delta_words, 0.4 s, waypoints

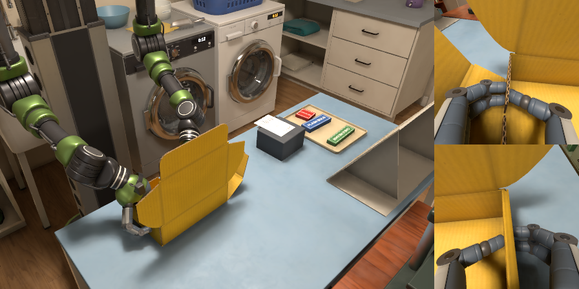R -166 717 607, 45 74 -49, -73 -1 -68, 7, tips 0 -9 125, 12 15 128, -12 15 128. L -6 704 760, 58 55 -59, -72 0 -70, 0, tips 0 7 128, 12 -7 129, -12 -7 130. Base. Camera 737, 0 59 80, 100 1 0

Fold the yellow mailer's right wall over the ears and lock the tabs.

R left 2 down 17 away 2 ccw 1 tipright 1 close 7t500511495i500489496m500490497 L left 2 down 7 near 1 tipnear 1 tipright 1 open 1t500487491i500512494m500511493 B500500500
